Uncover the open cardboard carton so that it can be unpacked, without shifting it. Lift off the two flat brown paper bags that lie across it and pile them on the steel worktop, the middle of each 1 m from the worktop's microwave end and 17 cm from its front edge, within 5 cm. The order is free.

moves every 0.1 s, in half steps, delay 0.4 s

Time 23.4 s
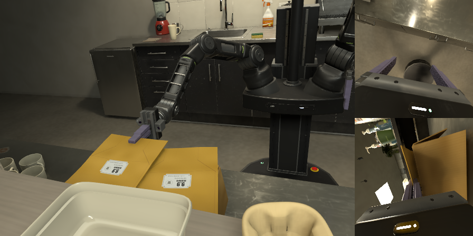C526 R449610436462497408499600497002e516571560 L629608445500600500408500538110e664533522

R535412511489500505500
R544418508489498505500
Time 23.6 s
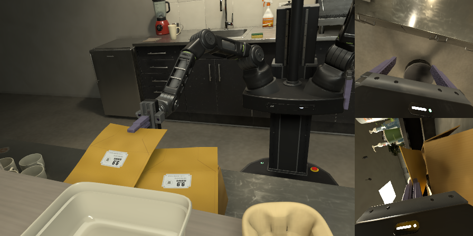C526 R450601437462493408497600493002e517567562 L629608445500600500408500538110e664533522

R545430505491500504500
R538446504494500502500
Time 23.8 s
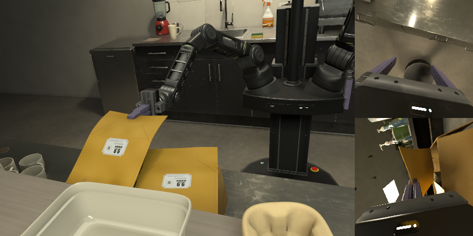C526 R451591439462488408495599489002e519562564 L629608445500600500408500538110e664533522

R522470502496500502500
R507490501
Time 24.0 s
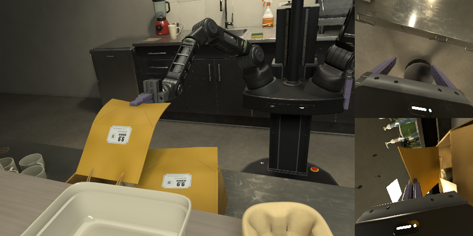C526 R455581440462483409494599485002e521557567 L629608445500600500408500538110e663533522

hold
hold
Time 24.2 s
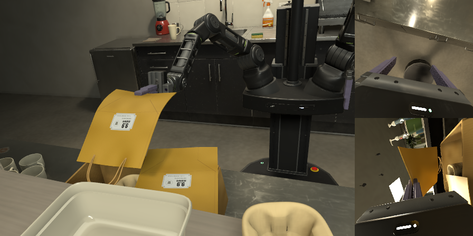C526 R460574441463480409492598482002e523553569 L629608445500600500408500538110e663533522

hold
hold
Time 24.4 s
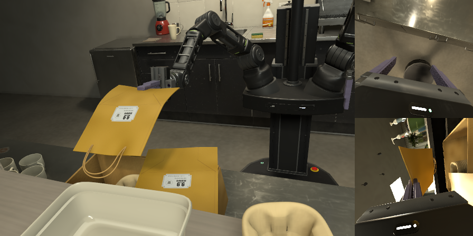C526 R462572441463480410492598481002e525551570 L629608445500600500408500538110e663533522

R507498501
R531496491
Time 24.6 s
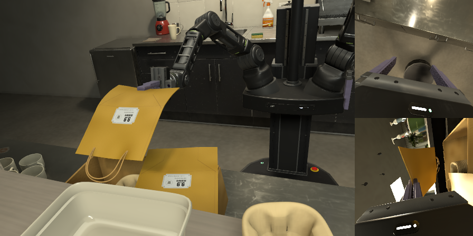C526 R462572441463479410492598481002e525551570 L629608445500600500408500538110e663533522

R559494480
R584494472
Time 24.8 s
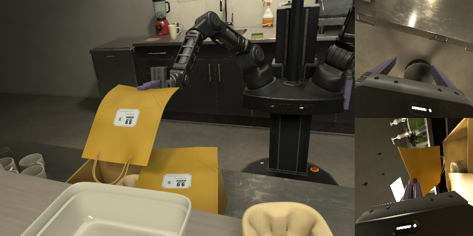C526 R462572441463479410492598481002e525551570 L629608445500600500408500538110e663533522

R597494466
R602494464
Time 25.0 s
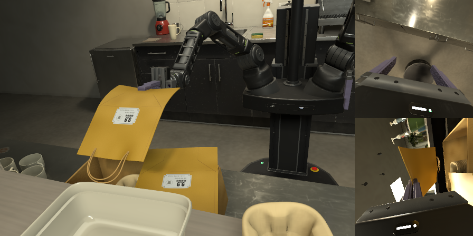C526 R464572440463479410492598481002e525550570 L629608445500600500408500538110e663533522

R604496463
R603496462
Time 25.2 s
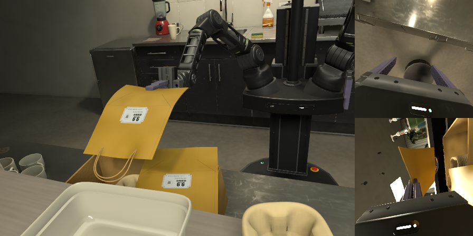C526 R470572438463479410492598481002e526549569 L629608445500600500408500538110e663533522

R601496462502500499500
R602498464
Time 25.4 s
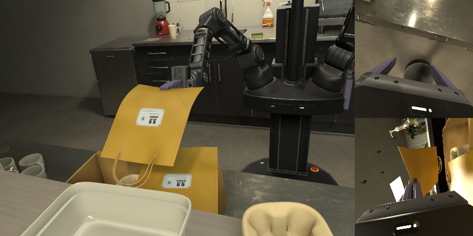C526 R481572433463479410492598481002e529547568 L629608445500600500408500538110e663533522

R602498464
R601498462500500500500
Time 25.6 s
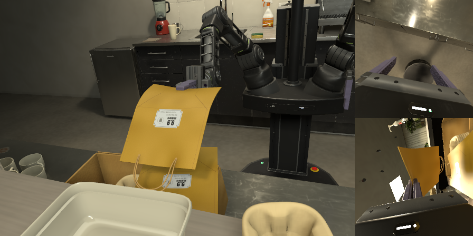C526 R492572429463479410492598481002e532546565 L629608445500600500408500538110e663533522

R601498462502500499500e542504461
R601498462
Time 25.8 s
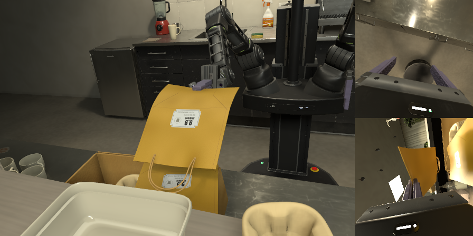C526 R503571425463480409492598482002e535546562 L629608445500600500408500538110e663533522

R601500462502500499500
R596516465504500498500
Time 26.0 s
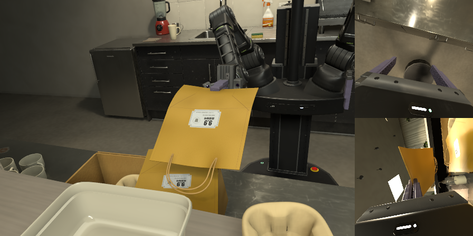C526 R517571419463481409492598482002e540546557 L629608445500600500408500538110e663533522

R588536468504500498500
R573560472504500498500
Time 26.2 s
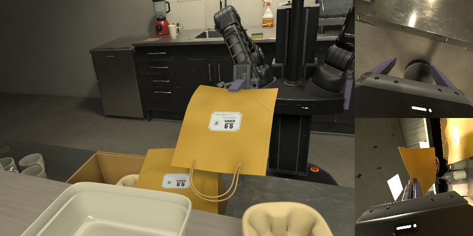C526 R526571416463482409493598483002e543546555 L629608445500600500408500538110e663533522

R556582479506500498500
R534596488506500498500
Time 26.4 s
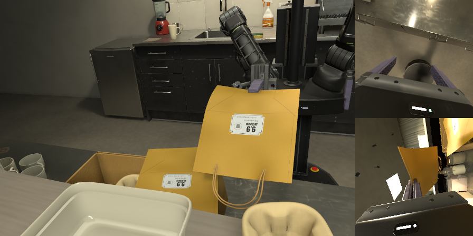C526 R537572411462483409493598484002e548547550 L630608445500600500408500538110e664533522

R519602494506498498500
R510604498506498498500
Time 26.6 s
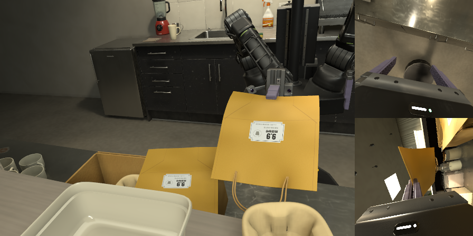C526 R548580407462485409494599487002e554552543 L630608445500600500408500538110e664533522

R507602501507500497500
R504598505511500495500
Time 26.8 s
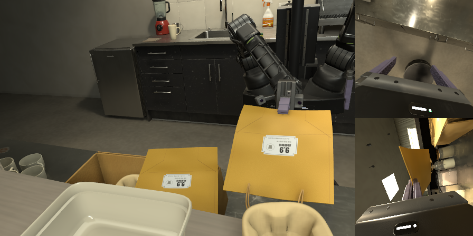C526 R552588405462487408495599489002e555554540 L630608445500600500408500538110e664533522

R505592511515500494500
R510580528524500490500
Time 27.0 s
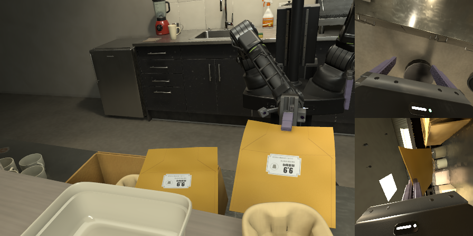C526 R553602404462490408496600491002e556562534 L630608445500600500408500538110e664533522

R517568541531500487500
R518558542535500485500
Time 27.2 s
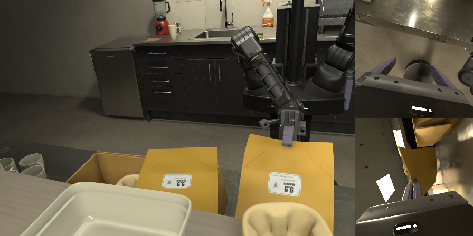C526 R554611404462493408497600494002e556565533 L630608445500600500408500538110e664533522

R513554536535500485500
R510550528535502485500
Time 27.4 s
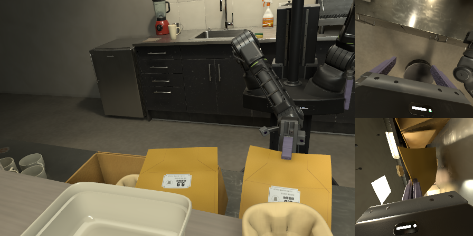C526 R555623407462503407501600503002e555568532 L630608445500600500408500538110e664533522

R509548527537502485500
R508542520537500485500
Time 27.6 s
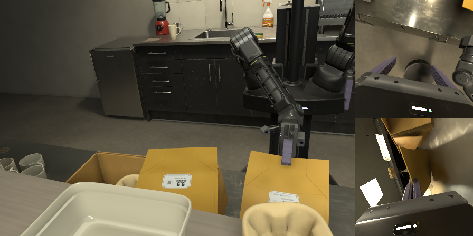C526 R557628411463514408505599513002e555566533 L630608445500600500408500538110e664533522

R506542515535500485500
R504540509535500485500
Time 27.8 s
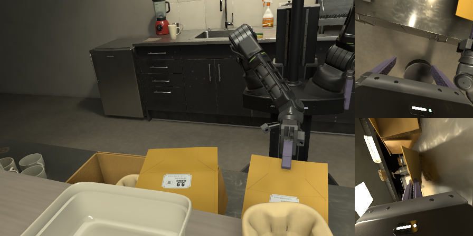C526 R558636415464531412511595529002e554562535 L630608445500600500408500538110e663533522

R504540509535500485500
R503532507527500487500
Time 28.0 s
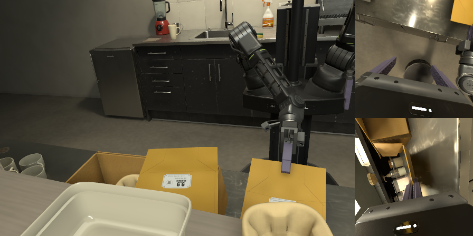C526 R559639417465542416516591539002e554561536 L630608445500600500408500538110e663533522

R502522506520500490500
R500510506513498495500
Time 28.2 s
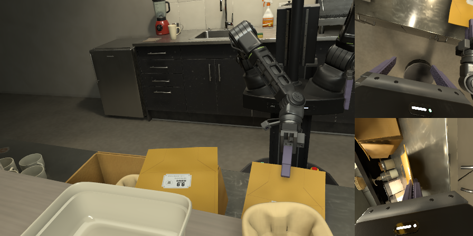C526 R559645418468557424521582553002e555560536 L630608445500600500408500538110e663533522

R500502504
R499498503500500500500
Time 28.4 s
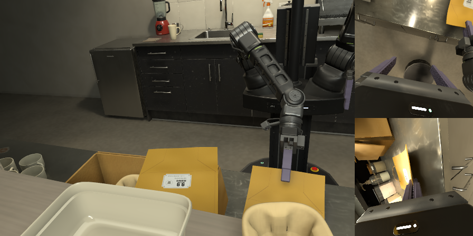C526 R560648418470565430525576560002e555561535 L630608445500600500408500538110e663533522

hold
hold
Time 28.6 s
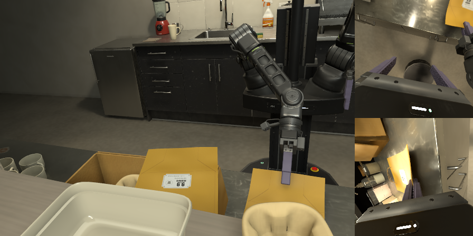C526 R560651419473571435527571565002e554563535 L630608445500600500408500538110e664533522

hold
hold
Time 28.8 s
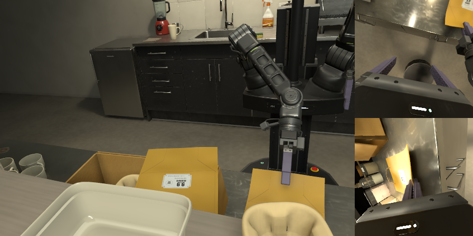C526 R560651419473571435527571566002e554563535 L630608445500600500408500538110e664533522

R497498503
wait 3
R499498503500500500538
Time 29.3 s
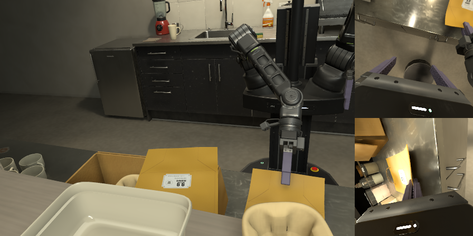C526 R560651419473571434527571565002e554563535 L630608445500600500408500538110e664533522

hold
hold
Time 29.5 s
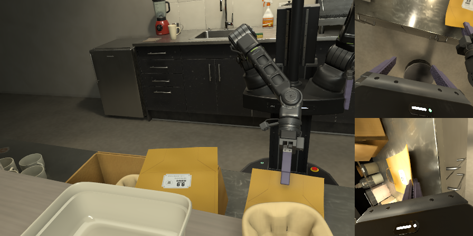C526 R560651419473571434527571565002e554563535 L630608445500600500408500538110e664533522

hold
hold
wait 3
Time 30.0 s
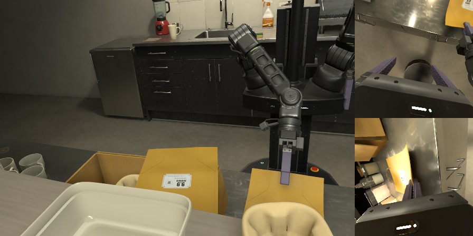C526 R559651419473571434527571565002e554563535 L630608445500600500408500538110e664533522

hold
hold
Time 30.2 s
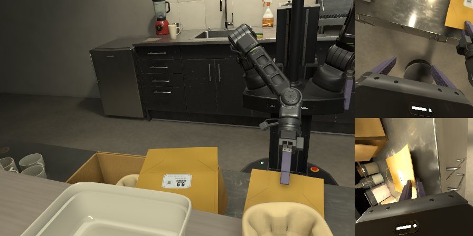C526 R559651419473571435527571565018e554563535 L630608445500600500408500538110e664533522

R505498513
R512498530
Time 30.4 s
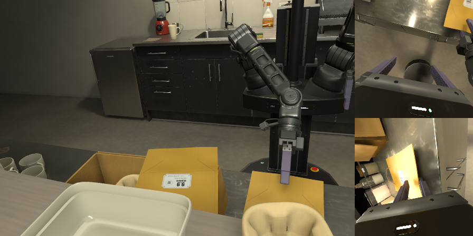C526 R559651419473571435527571565036e554563535 L630608445500600500408500538110e664533522

R506488545496500502500
R490472554491498504500
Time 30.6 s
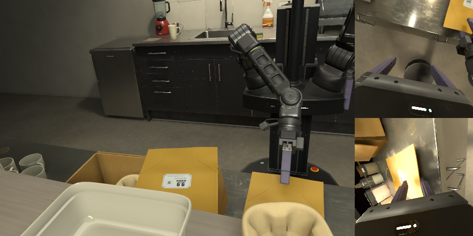C526 R559651419473571435527571565040e554563535 L630608445500600500408500538110e664533522

R465456551483494507500
R435444542478492509500
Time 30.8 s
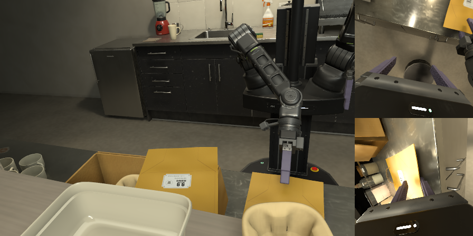C526 R560651420473571435527571565040e554562535 L630608445500600500408500538110e664533522

R416440533473490509500
R407442528473488507500
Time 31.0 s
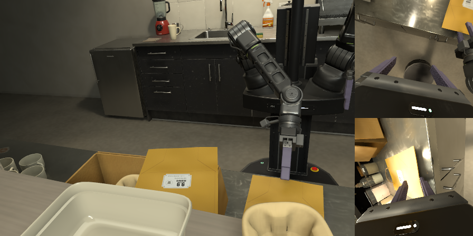C526 R561650424473570434526572565040e554558538 L630608445500600500408500538110e664533522

R407444521473486507500
R406444513473484507500
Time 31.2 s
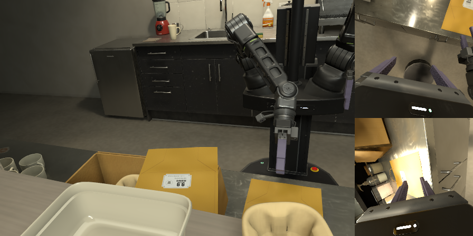C526 R558645430473565429523576560040e551552543 L630608445500600500408500538110e664533522

R406448504474482504500
R402452499474482504500
